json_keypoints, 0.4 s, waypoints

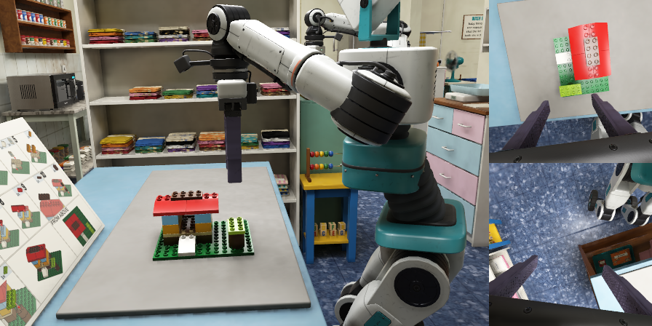R 341 -377 1080, 0 0 -100, 0 100 0, 128. L 259 453 1015, 1 0 -100, 49 -87 0, 83. Base. Camera -87 1135 1222, 41 -88 -25, -91 -42 -3
{"right": {"points": [341.0, -377.1, 1200.3, 340.9, -451.2, 1080.3, 341.1, -303.2, 1080.3]}, "left": {"points": [258.5, 453.1, 1135.5, 284.2, 407.9, 1015.7, 234.2, 497.9, 1015.3]}, "base": [0.0, 0.0, 0.000]}

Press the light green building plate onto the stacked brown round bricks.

{"right": {"points": [341.0, -377.1, 1200.2, 340.9, -451.0, 1080.2, 341.1, -303.0, 1080.2]}, "left": {"points": [259.2, 453.4, 1176.9, 284.2, 408.1, 1057.0, 234.2, 498.2, 1056.8]}}
